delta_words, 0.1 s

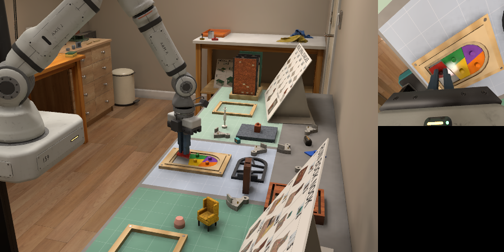R -17 547 1212, 0 100 0, 72 0 -70, 11. Base. Camera 580, 0 36 93, 100 0 0

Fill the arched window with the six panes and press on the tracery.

R left 1 down 1 close 11
